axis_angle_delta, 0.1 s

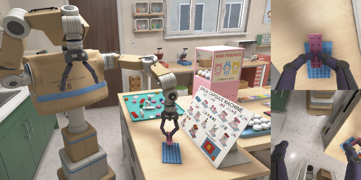R 345 -56 418, 0 0 -100, 0 100 0, 126, tips 0 -74 146, 0 74 147. L 494 339 73, 0 0 -100, 72 69 0, 6, tips 0 10 146, 0 -13 147. Base. Camera 1058 -303 629, -76 57 -33, 61 79 -4

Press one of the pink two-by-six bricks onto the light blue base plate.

right position: -0.2 0.0 0.1; rotation: 0.14 -0.98 0.15 0.1
left position: -0.1 0.0 0.1; rotation: -0.13 -0.97 0.19 0.1; gripper: 0.0; thumb: 0.0 -0.7 -0.3; index: 0.0 1.2 -0.5
base: 3.1 -1.2 0.0
